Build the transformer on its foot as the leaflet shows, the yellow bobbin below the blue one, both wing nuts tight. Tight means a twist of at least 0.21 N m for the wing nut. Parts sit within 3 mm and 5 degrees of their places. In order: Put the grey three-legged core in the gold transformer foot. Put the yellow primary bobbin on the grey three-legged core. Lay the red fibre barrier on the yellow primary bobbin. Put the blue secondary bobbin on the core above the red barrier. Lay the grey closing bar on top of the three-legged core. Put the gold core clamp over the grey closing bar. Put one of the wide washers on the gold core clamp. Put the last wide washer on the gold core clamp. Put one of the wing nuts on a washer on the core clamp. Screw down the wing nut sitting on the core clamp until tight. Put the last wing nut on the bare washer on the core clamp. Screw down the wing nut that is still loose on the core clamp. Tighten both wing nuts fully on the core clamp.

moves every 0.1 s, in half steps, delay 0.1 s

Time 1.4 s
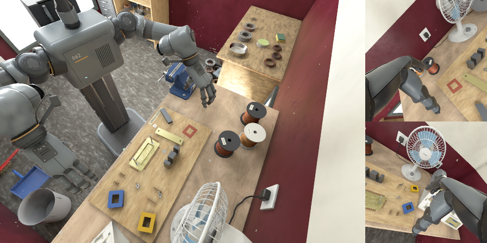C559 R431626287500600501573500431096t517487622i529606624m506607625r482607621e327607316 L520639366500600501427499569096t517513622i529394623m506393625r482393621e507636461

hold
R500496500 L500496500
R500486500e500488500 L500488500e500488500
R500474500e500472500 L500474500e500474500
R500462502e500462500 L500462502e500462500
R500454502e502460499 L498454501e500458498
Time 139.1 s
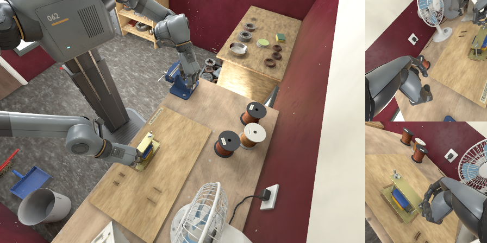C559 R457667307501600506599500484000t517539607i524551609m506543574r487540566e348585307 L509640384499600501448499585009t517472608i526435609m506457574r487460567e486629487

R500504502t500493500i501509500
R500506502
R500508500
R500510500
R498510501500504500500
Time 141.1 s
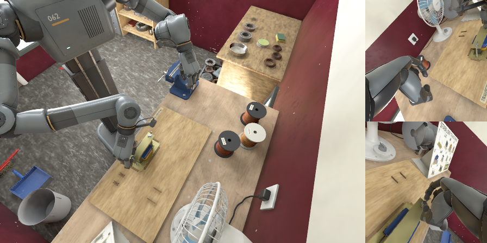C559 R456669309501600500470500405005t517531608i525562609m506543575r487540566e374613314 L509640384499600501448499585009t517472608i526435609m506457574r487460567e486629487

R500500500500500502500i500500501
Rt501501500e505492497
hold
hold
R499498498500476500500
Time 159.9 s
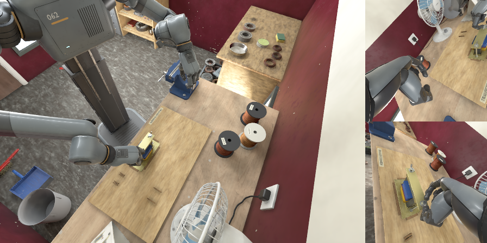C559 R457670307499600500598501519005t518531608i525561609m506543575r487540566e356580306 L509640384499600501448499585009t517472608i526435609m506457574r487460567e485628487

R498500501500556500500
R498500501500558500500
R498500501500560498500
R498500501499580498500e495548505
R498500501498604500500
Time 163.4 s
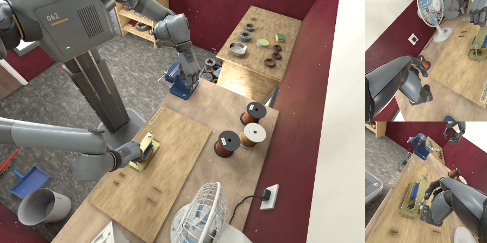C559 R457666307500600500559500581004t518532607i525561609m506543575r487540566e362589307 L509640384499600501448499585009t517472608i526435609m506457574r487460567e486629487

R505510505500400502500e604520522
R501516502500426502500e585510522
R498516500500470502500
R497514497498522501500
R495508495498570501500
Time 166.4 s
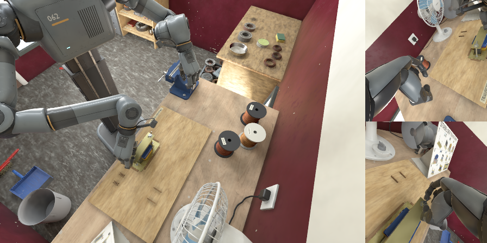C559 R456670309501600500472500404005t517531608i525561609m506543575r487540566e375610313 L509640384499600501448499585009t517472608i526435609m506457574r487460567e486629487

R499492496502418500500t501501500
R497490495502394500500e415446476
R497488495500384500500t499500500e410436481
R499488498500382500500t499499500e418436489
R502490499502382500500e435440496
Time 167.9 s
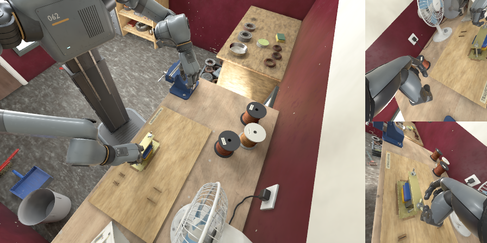C559 R457666307500600500591500542005t517531608i525561609m506543575r487540566e356579306 L509640384499600501448499585009t517472608i526435609m506457574r487460567e486629487

R501500502500402502500
R505500503500388500500
R504506507501384502500
R503512505500400502500e604524522
R501518504500424502500e583512523
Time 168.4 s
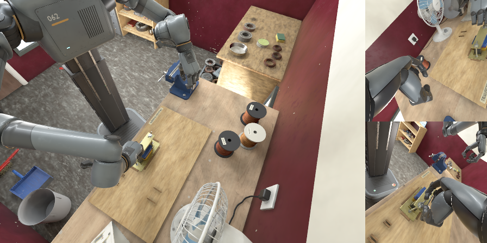C559 R458667308501600501521499598005t517531608i525561609m506543575r487540566e374593308 L509641384499600501448499585009t517472608i526435609m506457574r487460567e486629487

R498516501500472502500
R497514497498524501500
R496508493498568501500
R495502495500600500500e407482476
R495500495500608500500
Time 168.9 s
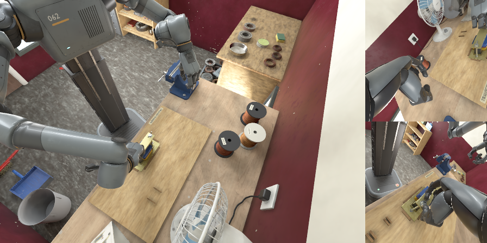C559 R458670308500600500532500595005t517531608i525561609m506543575r487540566e377595309 L509640384499600501448499585009t517472608i526435609m506457574r487460567e486629487

R497500497500604500500
R499500498498594500500e429456494
R499500498499574498500e462442496
R499500498501558496500t501501500e484440498 Le500496502
R499500498500552498500
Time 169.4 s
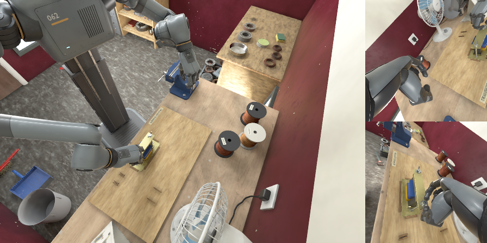C559 R457670307499600500592501540005t517531608i525562609m506543575r487540566e358584306 L509640384499600501448499585009t517472608i526435609m506457574r487460567e486629487

R497500497500550500500
R498500500500552500500
R498500501500556498500
R498500501500558498500
R498500501500558498500
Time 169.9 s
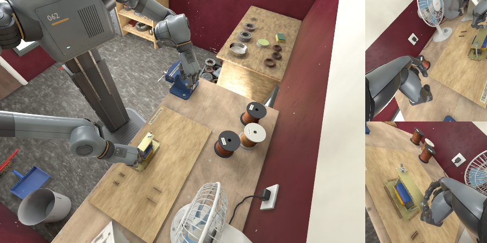C559 R456670307499600501600501491004t517532608i525561609m506543575r487540566e352582307 L509640384499600501448499585009t517472608i526435609m506457574r487460567e486629487

R498500501498574500500t501500500
R497500503498598500500
R499500504499614498500e538556504
R499500504499618498500
R499500504500616500500t500499500
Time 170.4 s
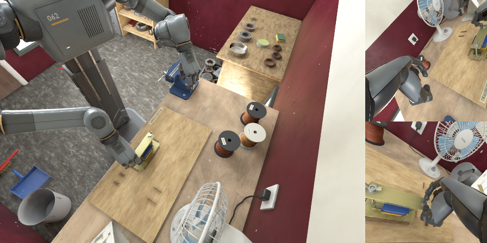C559 R456670308501600501560500420004t517531608i525561609m506543575r487540566e353596308 L509640384499600501448499585009t517472608i526435609m506457574r487460567e486629487

R501500504500618502500e595554518
R500500506500604502500
R500498506499580504500
R501500504499548504500t501501499
R501500504500520502500
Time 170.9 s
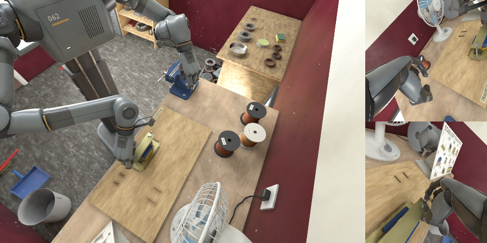C559 R456670308501600500474500403005t517530608i525561609m506543575r487540566e372609312 L509640384499600501448499585009t517472608i526435609m506457574r487460567e486629487

R500500502
Rt502501500
Ri500501500
R500498500500484500500
R500496500500460500500e473474485
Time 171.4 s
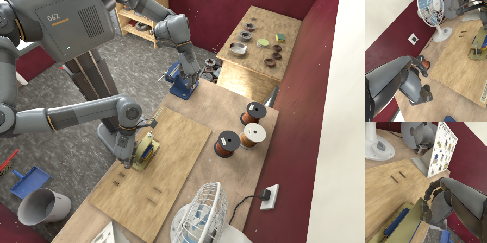C559 R456670309500600500471500404005t518531607i525562609m506543575r487540566e375610314 L509640384499600501448499585009t517472608i526435609m506457574r487460567e486629487

R499492496500432500500
R500490494502404500500i500499500
R499490496502388500500t499500500e410442479
R499488498500384500500e413438486
R500486498500382500500e425438493
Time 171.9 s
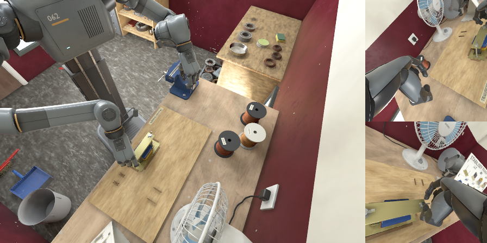C559 R456669308500600501539501408004t518532607i525561609m506543575r487540566e360600308 L509640384499600501448499585009t517472608i526435609m506457574r487460567e486629487

R503488497502380500500e443440498
R503490497502398499500e469442498
R503494497503422497500e499450496
R502498499502434499500
R502498499502438499500e530446495 Le498500500
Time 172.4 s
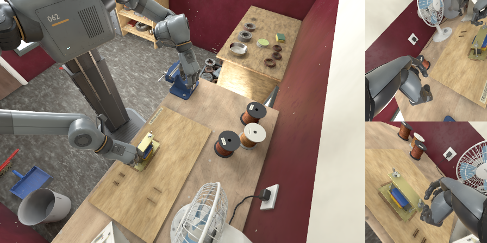C559 R456666307499600500599501486004t518532607i525561609m506543575r487540566e349585307 L509640384499600501448499585009t517472608i526435609m506457574r487460567e486629487

R503498497500444500500
R503498497498446500500
R502500500500446500500e519522497
R503498503502446500500e509550498
R501500504501436502500e516568500
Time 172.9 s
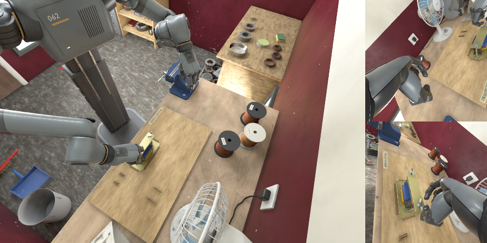C559 R457666307500600500593500537004t518532607i525561609m506543575r487540566e356578306 L509640384499600501448499585009t517472608i526435609m506457574r487460567e486629487

R501500502500414502500
R501502502500396502500
R505504505502386500500
R505508505501390502500
R503514505500412502500
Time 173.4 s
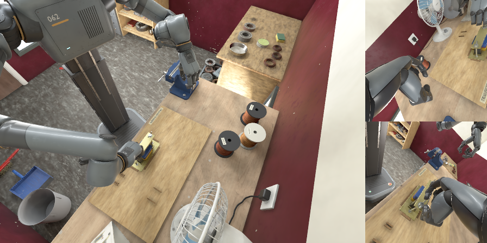C559 R458666308501600501530499595004t518532607i525561609m506543575r487540566e370593308 L509640384499600501448499585009t517472608i526435609m506457574r487460567e486630486

R500518502500446502500
R496516499498498501500
R497510497498546501500e462496488
R495506495500586502500e421486480
R495502495500608500500
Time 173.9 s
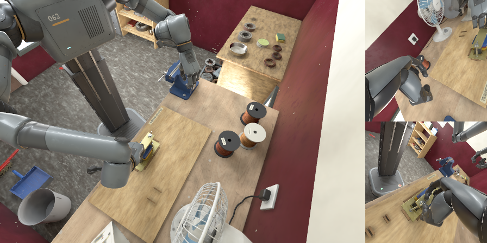C559 R458670308500600500522500598004t518532607i525561609m506543575r487540566e379596310 L509640384499600501448499585009t517472608i526435609m506457574r487460567e486629487

R495500495500612500500
R497500497500606500500e420452490
R498500500500586498500e450432493
R498498500499568496500
R497500497499558498500e475462500
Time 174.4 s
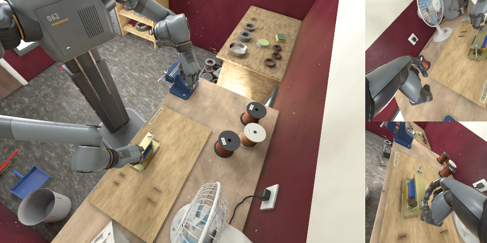C559 R457670307499600500591501542005t517531607i525562609m506543575r487540566e358586306 L509640384499600501448499585009t517472608i526435609m506457574r487460567e486629486

R496500499500554498500
R498500500500556498500
R498500501500556498500
R498500501500558498500
R498500501500560498500
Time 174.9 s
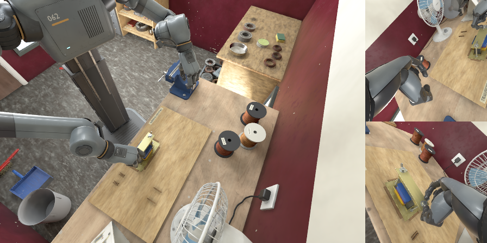C559 R456670307499600501600501491005t517531607i525562609m506543575r487540566e351584307 L509640384499600501448499585009t517472608i526435609m506457574r487460567e486629487

R498500501500578500500e492548506
R498500501500600500500
R499500504498614500500e542556505
R499500504498620500500i500499499
R499498504498620500500
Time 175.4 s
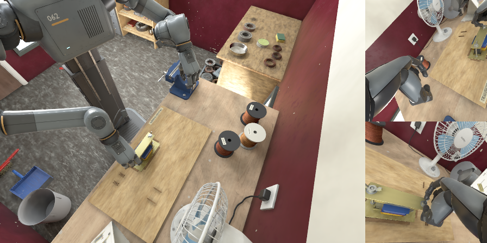C559 R456670308501600501558501419005t517531608i525562609m506543575r487540566e352598308 L509640384499600501448499585009t517472608i526435609m506457574r487460567e486629486

R501500504500618502500t501500500e594558522
R500500506499600504500
R500498506499576504500
R499500504500546502500
R500500502500518502500t502501500
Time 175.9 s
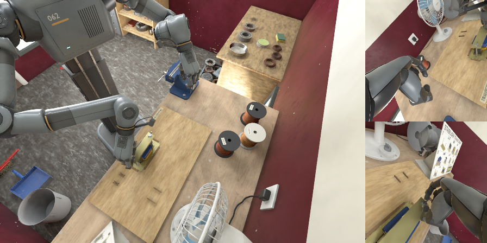C559 R456670309501600500474501404005t517531608i525561608m506543575r487540566e372612314 L509640384499600501448499585009t517472608i526435609m506457574r487460567e486629487

Ri500500501
hold
Rt501501500
hold
R500498500500482500500
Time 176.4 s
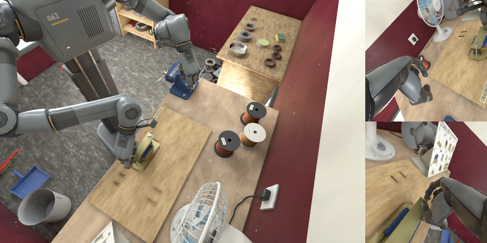C559 R456670309501600500470500405005t518531608i525561609m506543575r487540566e374613315 L509640384499600501448499585009t517472608i526435609m506457574r487460567e486629487

R500496498500458500500e470474482
R499492496500428500500
R499490496502402500500t500501500
R499490498502388500500t499500500e410442479
R499488498500382500500e415432485
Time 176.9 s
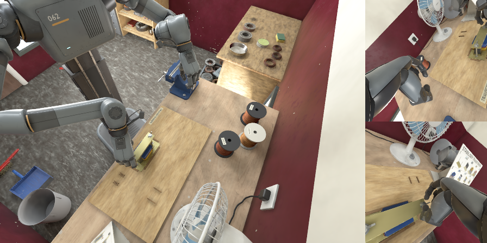C559 R456669308500600501530501405004t518532608i525561609m506543575r487540566e363605310 L509640384499600501448499585009t517472608i526435609m506457574r487460567e486629487

R501488496500380500500
R503490497502382500500
R502492499502400499500
R503494497503422497500e499446496
R503498497502434499500
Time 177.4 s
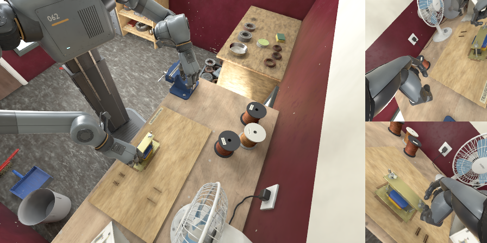C559 R456667308499600500597501476004t517532608i525561609m506543575r487540566e348589308 L509640384499600501448499585009t517472608i526435609m506457574r487460567e486629486

R503498497502438499500
R502500499500440500500
R504498499500444500500
R503498503500444500500e521516497
R503498503500440500500e515548500
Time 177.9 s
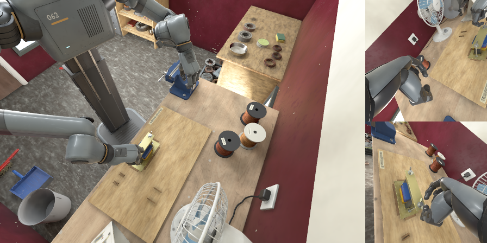C559 R457666307500600500595500531004t517532608i525561609m506543575r487540566e354579306 L509640384499600501448499585009t517472608i526435609m506457574r487460567e485629487

R501500502501424502500e537568501
R501500502501402502500
R503502505501388502500
R505506505500384502500
R503512505500400502500e602520522
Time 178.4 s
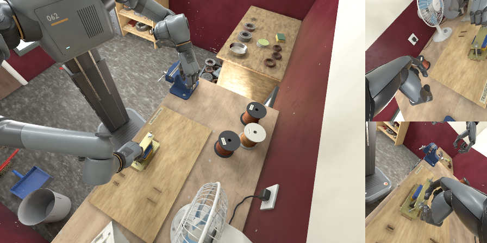C559 R458666308501600500540500592004t517532608i525561609m506543575r487540566e368593307 L509640384499600501448499585009t517472608i526435609m506457574r487460567e486629487

R499518504500424502500e579512522
R498516501500472502500e536510511
R496512499500524502500e484504496
R495508495500568502500e436496484
R496504493500600500500e403482477
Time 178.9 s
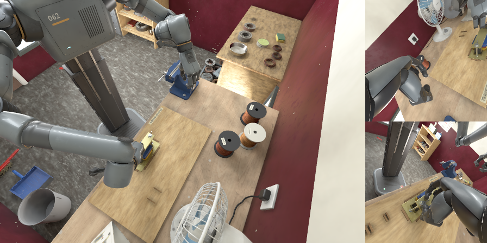C559 R458670308500600500514500599004t517532608i525561609m506543575r487540566e381596311 L510640384499600501448499585009t517472608i526435609m506457574r487460567e486629487

R495500495500612500500
R495500495498610500500
R497500497498598500500i500499499e432444493
R498500500500574498500e466436495
R499500498501560496500
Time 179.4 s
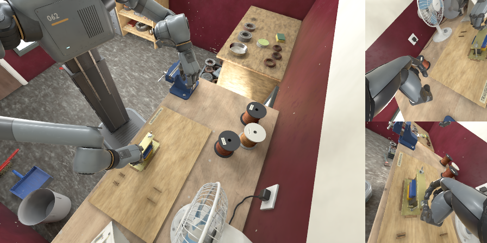C559 R457670307499600500588501547005t517531608i525562609m506543575r487540566e358588306 L509640384499600501448499585009t517472608i526435609m506457574r487460567e486629486

R499500498500554498500t501500499i500499499
R496498499500554498500
R496498501500556498500
R497500503500558498500
R498500501500558498500
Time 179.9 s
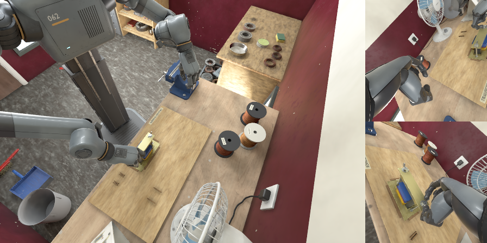C559 R456670307499600501600501497005t517531607i525562609m506543575r487540566e352583307 L509640384499600501448499585009t517472608i526435609m506457574r487460567e486629487

R498500501500564500500
R497500503498586500500i500499500e505550505
R499500504498608500500
R499500504499616498500t500500501
R499500504500620500500e572562510
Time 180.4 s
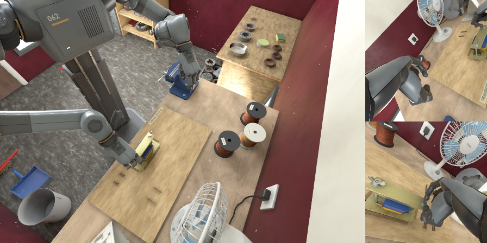C559 R456671308500600501569501427005t517531607i525561609m506543575r487540566e351596308 L509640384499600501448499585009t517472608i526435609m506457574r487460567e486629486

R499500504500620502500
R500498506498614501500e594552522
R500500506499592504500
R501500504499566504500
R499500504500534502500t502501499
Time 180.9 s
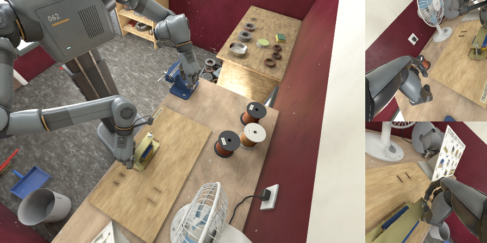C559 R456670308501600500479501402005t516531608i525561609m506543575r487540566e371610313 L509641384499600501448499585009t517472608i526435609m506457574r487460567e486629486

hold
hold
hold
R500498500501476502500
R500494498500448502500e464468480
